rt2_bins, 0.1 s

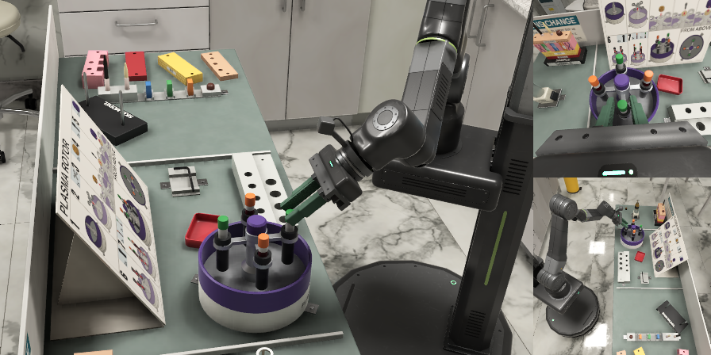R 225 649 183, 64 38 -67, 51 -86 -1, 27. Base. Camera -34 1623 932, 25 -79 -56, -95 -32 4

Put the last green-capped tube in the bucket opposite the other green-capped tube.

0 127 127 132 128 128 128 191 128 128 128
